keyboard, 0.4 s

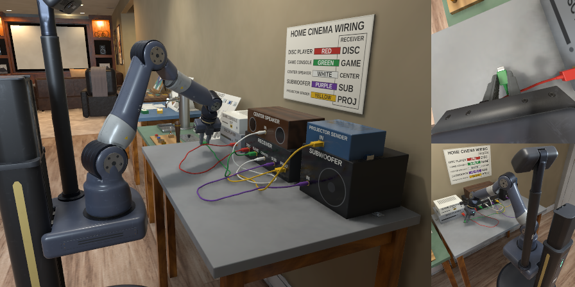R -53 367 1373, -16 88 45, 94 0 33, 20. Base. Camera 420, 0 26 96, 100 1 0

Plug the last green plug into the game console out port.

> d9 r15 w10 e16 x20
